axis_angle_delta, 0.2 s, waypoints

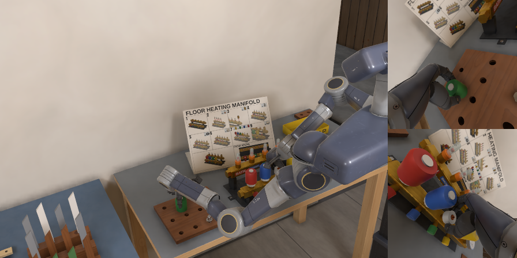R 470 -28 83, 0 -34 -94, 100 -1 0, 36, tips 15 22 124, 24 73 126, 6 73 125, -10 40 66, -21 39 60. L 586 393 43, 0 0 -100, -82 57 0, 38, tips 15 -20 124, 23 -74 125, 7 -73 126, -10 -43 56, -22 -42 51. Base. Camera -565 955 1129, 75 -42 -51, -53 -85 -7

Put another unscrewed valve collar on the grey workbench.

right position: 0.0 0.1 -0.1; gripper: 3.8; thumb: 0.0 -0.1 0.0; index: 0.0 0.0 0.0; middle: 0.0 0.0 0.0; ring: 0.0 0.0 0.0; little: 0.1 0.0 0.0
left position: 0.0 0.0 0.0; rotation: 0.89 0.34 0.31 0.1; gripper: 2.3; thumb: 0.3 -3.9 -1.5; index: -0.3 2.1 -0.6; middle: -0.1 1.9 -0.6; ring: 0.0 0.0 0.0; little: 0.0 0.0 0.0
base: 0.0 0.0 0.0
